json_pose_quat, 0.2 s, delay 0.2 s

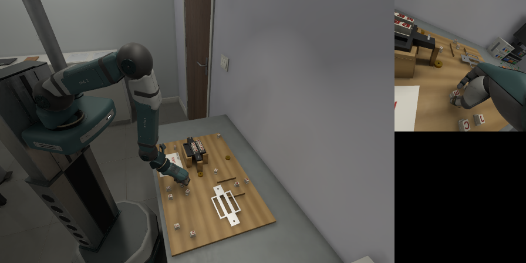R 479 57 43, 3 17 -98, 99 -15 1, 14, tips 15 27 125, 15 68 126, 6 43 74. Base. Camera 667 -475 773, -17 77 -61, 98 22 1
{"arm": {"position": [0.479, 0.057, 0.043], "rotation": [0.055, -0.754, -0.651, -0.068], "gripper": 0.014, "thumb": [0.015, 0.027, 0.125], "index": [0.015, 0.068, 0.126], "middle": [0.006, 0.043, 0.074]}, "base": [0.000, 0.000, 0.000]}

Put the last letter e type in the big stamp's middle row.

{"arm": {"position": [0.477, 0.054, 0.039], "rotation": [0.139, -0.845, -0.437, -0.276], "index": [0.015, 0.068, 0.125]}}
